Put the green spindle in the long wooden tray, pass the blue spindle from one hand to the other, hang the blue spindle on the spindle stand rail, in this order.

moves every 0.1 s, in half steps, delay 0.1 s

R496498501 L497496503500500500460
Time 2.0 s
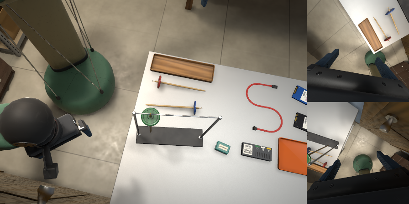C570 R446657274500600500413500451110e326644277 L559655401500600500413500450110e540583526

L489502490496502499460
L478510473489504497460
L464520450480508493460
L453528430471510491466
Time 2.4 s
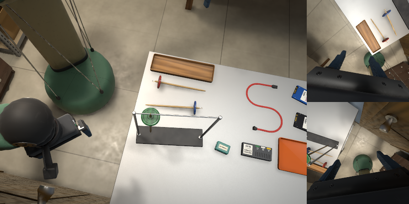C570 R446657274500600500413500451110e326644277 L557656397501600495412499452068e541585525

L445534415467512492500
L444532413467514492500
L442532412464514491500
L442530412464514491500
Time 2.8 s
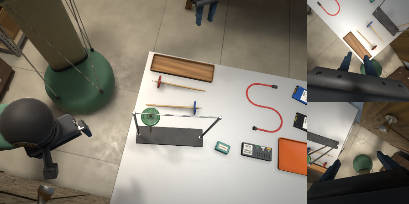C570 R446657274500600500413500451110e326644277 L546664379505596473408494461036e543600522

L442528414464512491500
R496496501 L442526412464512491500
L439526411464514491500
L439526411464514491500
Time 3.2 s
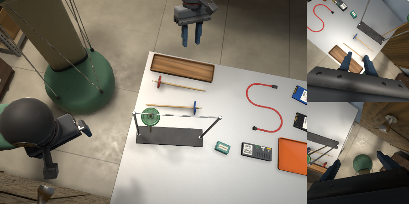C570 R446657274500600500413500451110e326644277 L535670361507586450404492472036e544621516

L442526412464512491500
L439526411464512491500
L440522412466512490500
L438522413464514491500
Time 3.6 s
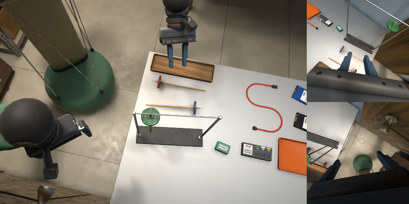C570 R446657274500600500413500451110e327643277 L523676342507571430402492483036e541645506

L440520414464514491500
L440522412464514491500
L437522411466512490500
L440518414466512490500
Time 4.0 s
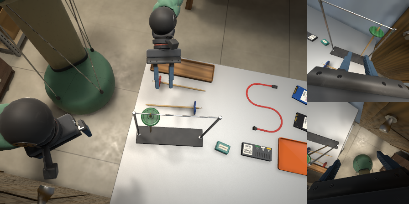C570 R446657274500600500413500451110e327643277 L511681324503552414400495494036e533668496

L448516429471510491500
L462510450478508493500
L477504475
L490500492496502499500
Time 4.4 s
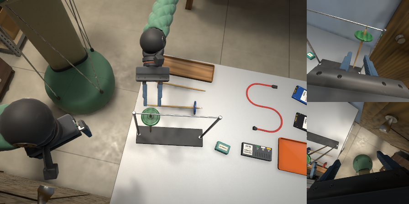C570 R446657274500600500413500451110e327643277 L502684310499535406400500501036e523685486

hold
L498498501
hold
hold
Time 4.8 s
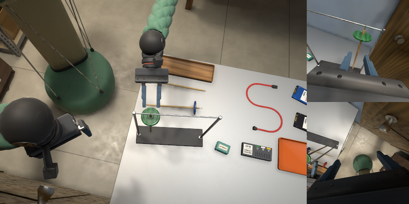C570 R446657274500600500413500451110e327643277 L502684310499534406400500501036e523686485

hold
L494494502
hold
hold
hold
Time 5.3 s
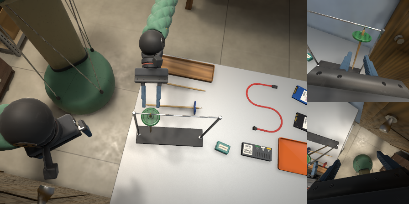C570 R446657274500600500413500451110e327643277 L501684310499534406400500501036e522686485

L496498486
L496498470
L495498458
L498496455
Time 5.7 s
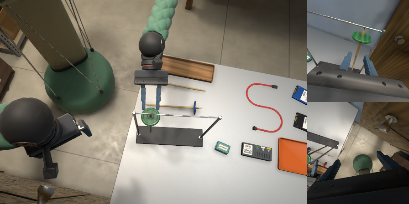C570 R446657274500600500413500451110e327643277 L501684307499535406400500501036e522687481

L497498455
L498498459
L496496470
L497496480
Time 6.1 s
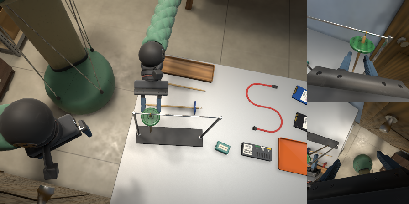C570 R446657274500600500413500451110e327643277 L501685298499535406400500501036e521689472

L498498492
hold
hold
L496496501498500501464
hold
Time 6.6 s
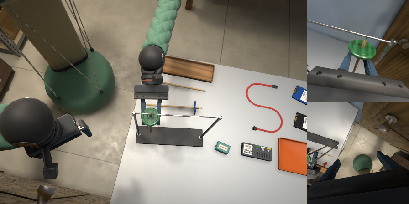C570 R446657274500600500413500451110e327643277 L501685295499535406400500501036e521690469

hold
hold
hold
hold
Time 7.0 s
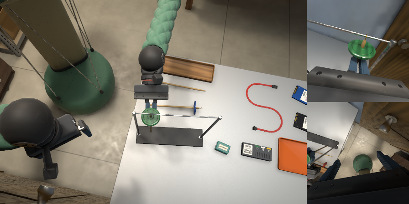C570 R446657274500600500413500451110e327643277 L501685295499534406400500501007e520690469

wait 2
L496494501
L496490501
L497488503
L497490505
L499492511
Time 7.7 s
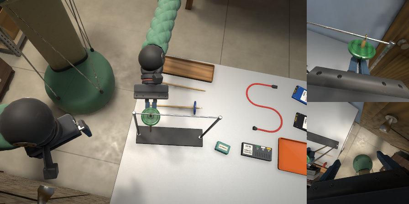C570 R446657274500600500413500451110e327643277 L501684295499534406400500501006e521690469

L498494517
L498492533
L501492551502498499500
L506496571508492506500
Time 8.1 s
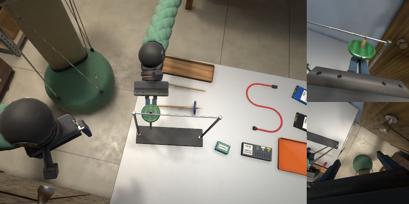C570 R446657274500600500413500451110e327643277 L501683298499534406400500501006e521689473

L510504578516486512500
L515512575521480517500
L516516562524478521500
L517518556526476522500
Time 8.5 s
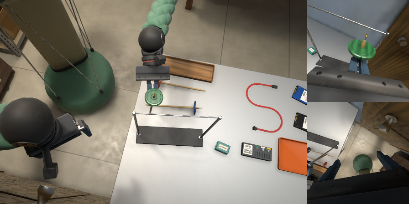C570 R446656274500600500413500451110e327643277 L504684313504542409401493492006e522687485

L516518554526476522500
L514518554526478520500
L517520556526478520500
L519520555526478520500
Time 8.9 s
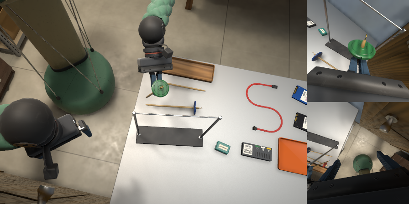C570 R446657274500600500413500451110e327643277 L508688325510559420405480474006e522685490

L521522555526476520500
L524526554526476520500
L528528553524478521500e510484508
L532530552524478521500
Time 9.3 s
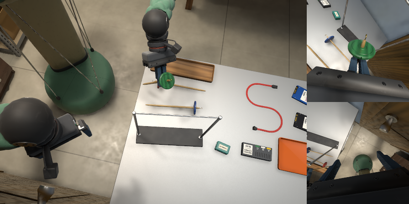C570 R446657274500600500413500451110e327643277 L513693336512574434415473455006e523682494

L534532551524478521500
L534534551526478522500
L537536552526478522500
L538534550526478520500
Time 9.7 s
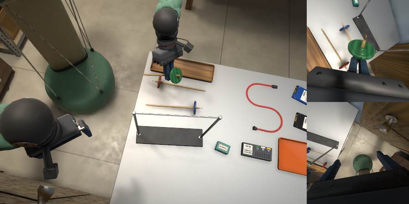C570 R446657274500600500413500451110e327643277 L520701346509586449428471437006e525678498

L542536549524478519500
L544538548524478519500
L544540548526476520500
L544540548526476520500
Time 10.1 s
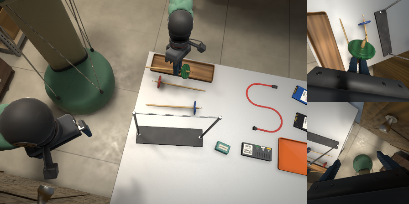C570 R446657274500600500413500451110e327643277 L529709357502594466443473422006e526676501

L546540548526478520500
L548542547524478521500
L547542545524478521500
L548542547524478521500
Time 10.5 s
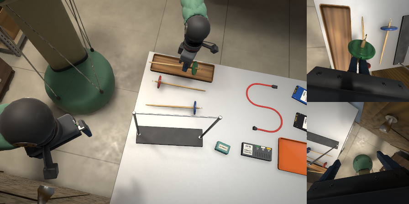C570 R446657274500600500413500451110e327643277 L539718366492598483461481410006e527674501

L547538544524480519500
L538530533518484514500
L522518521513490509500
L509506512507494504500
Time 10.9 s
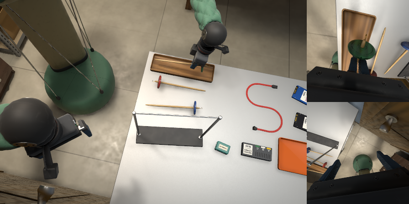C570 R446657274500600500413500451110e327643277 L549727375480598496476491403006e527675500

hold
hold
hold
L498510501
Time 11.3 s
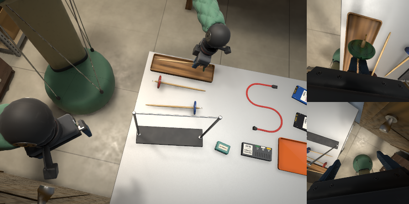C570 R446657274500600500413500451110e326643277 L550728376478597499479494403006e527675499

L498526501
L498534501
L500532500498500499500
L500524500
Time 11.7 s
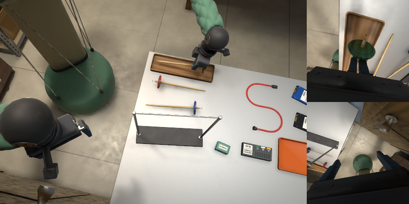C570 R446657274500600500413500451110e327643277 L550733376478597499479494403006e526676498

L498516501499500498529
hold
hold
L498496501
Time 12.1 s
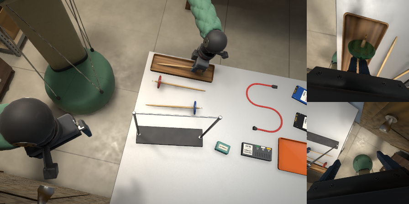C570 R446657274500600500413500451110e326643277 L550737376478598499478494403017e525678498

hold
hold
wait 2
L496476501
L496454499
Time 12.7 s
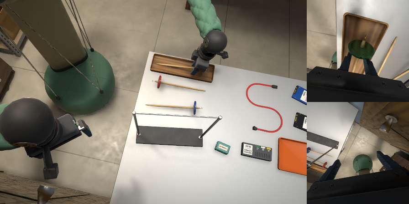C570 R446657274500600500413500451110e327643277 L550737376478598499478494403035e525678498

L489432490499500498500
L479426476499498496500
L462442450500496494500
L445470425501494489500
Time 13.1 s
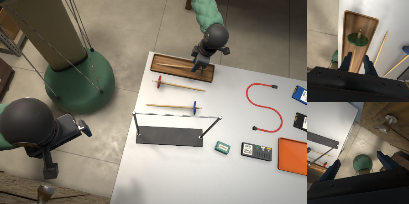C570 R446657274500600500413500451110e326643277 L548726373480598498479494402035e528675497

L435492410503494487500
L436500407503492487500
L441502408501492487500
L442502406500492485500
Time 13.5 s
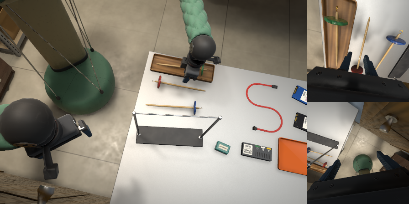C570 R446657274500600500413500451110e327643277 L537723356488599499483497401035e526682482

L445502403500492485500
L451504407500494485500
L463504429501496489500
L473502453500496492500
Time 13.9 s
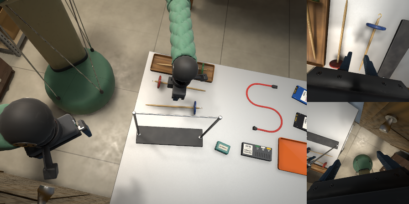C570 R446657274500600500413500451110e327643277 L526724336498600500488499401035e521690462

L488498478
hold
hold
hold
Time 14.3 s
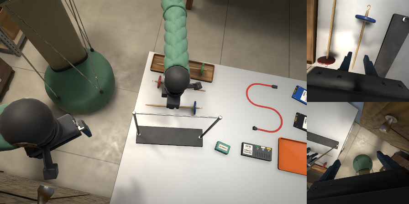C570 R446657274500600500413500451110e327643277 L523725330501600500490500401035e519691455

L498514501
L498530501
L497542503
L499542502
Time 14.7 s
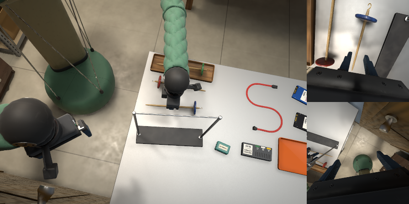C570 R446657274500600500413500451110e327643277 L523728330501600500490500401035e519692455

L497544503500502500500
L497540503
L499528502
L498516501
